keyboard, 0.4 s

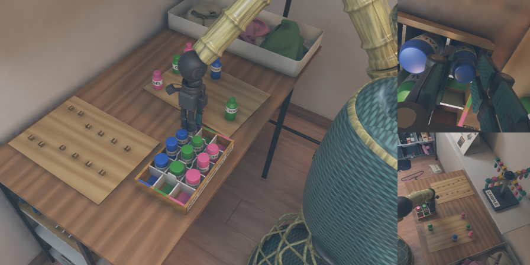R 4 839 815, 0 100 0, 52 0 86, 32. Camera 1726, 2 74 67, 100 -3 0

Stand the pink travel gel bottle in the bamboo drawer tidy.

> a3 r21 w7
